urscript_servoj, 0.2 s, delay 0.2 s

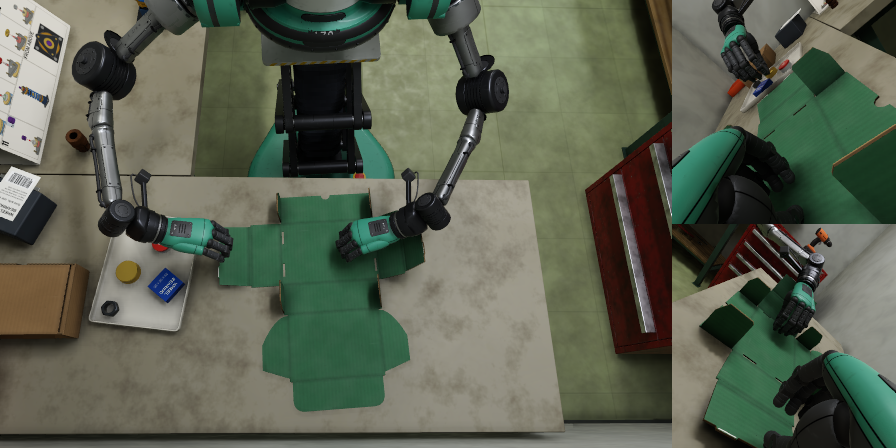R joints 39 58 -32 85 114 -74 -82, 494 -260 76, 9 27 -96, 7 96 28, 23, tips 15 28 125, 21 66 125, 4 66 125, -12 66 122, -28 68 109. L joints 39 32 -39 90 86 -64 -63, 498 45 23, 9 -27 -96, -6 96 -28, 21, tips 15 -29 124, 21 -66 125, 4 -65 125, -13 -66 122, -27 -69 109. Torso joints 236. Base. Camera 831 -54 1111, -33 5 -94, 7 100 3
servoj([0.6830, 1.0058, -0.5643, 1.4871, 1.9899, -1.2959, -1.4244]) # right
rq_move(193) # right
set_thumb([0.015, 0.028, 0.125]) # right
set_index([0.021, 0.066, 0.125]) # right
set_middle([0.004, 0.066, 0.125]) # right
set_ring([-0.012, 0.066, 0.122]) # right
set_little([-0.028, 0.068, 0.109]) # right
servoj([0.6769, 0.5520, -0.6790, 1.5694, 1.4945, -1.1088, -1.0950]) # left
rq_move(199) # left
set_thumb([0.015, -0.029, 0.124]) # left
set_index([0.021, -0.066, 0.125]) # left
set_middle([0.004, -0.065, 0.125]) # left
set_ring([-0.013, -0.066, 0.122]) # left
set_little([-0.027, -0.069, 0.109]) # left
set_torso([0.236])
set_base([0.000, 0.000, 0.0000])

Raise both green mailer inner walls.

servoj([0.6483, 1.0128, -0.5753, 1.5101, 1.9305, -1.2345, -1.4504]) # right
rq_move(192) # right
set_thumb([0.015, 0.027, 0.125]) # right
set_index([0.021, 0.066, 0.126]) # right
servoj([0.6737, 0.5474, -0.6798, 1.5570, 1.4974, -1.1060, -1.1075]) # left
rq_move(183) # left
set_thumb([0.014, -0.023, 0.125]) # left
set_base([0.000, 0.000, 0.0001])
